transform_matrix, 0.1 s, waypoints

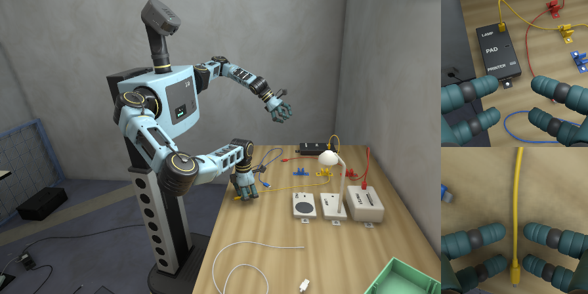R 364 -61 -7, 0 0 -100, 65 -76 0, 14, tips 19 -15 109, 19 16 109, -19 15 109, -19 -15 109. L 462 346 170, 67 -9 -74, -13 -99 1, 27, tips 19 22 109, 19 -22 109, -19 -22 109, -19 22 109. Base. Camera 645 -829 617, -39 82 -43, 92 38 -11
right matrix: 0.758 0.652 0.000 0.364 0.652 -0.758 0.003 -0.061 0.002 -0.003 -1.000 -0.007; gripper: 0.014; thumb: 0.019 -0.015 0.109; index: 0.019 0.016 0.109; middle: -0.019 0.015 0.109; ring: -0.019 -0.015 0.109
left matrix: 0.733 -0.128 0.668 0.462 -0.088 -0.992 -0.093 0.346 0.674 0.009 -0.739 0.170; gripper: 0.027; thumb: 0.019 0.022 0.109; index: 0.019 -0.022 0.109; middle: -0.019 -0.022 0.109; ring: -0.019 0.022 0.109
base: 0.000 0.000 0.000

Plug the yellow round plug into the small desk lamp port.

right matrix: 0.758 0.652 0.001 0.364 0.652 -0.758 0.004 -0.061 0.004 -0.002 -1.000 -0.009; gripper: 0.015; middle: -0.019 0.016 0.109; ring: -0.019 -0.016 0.109
left matrix: 0.734 -0.133 0.666 0.463 -0.093 -0.991 -0.095 0.347 0.672 0.008 -0.740 0.170; middle: -0.019 -0.021 0.109; ring: -0.019 0.022 0.110
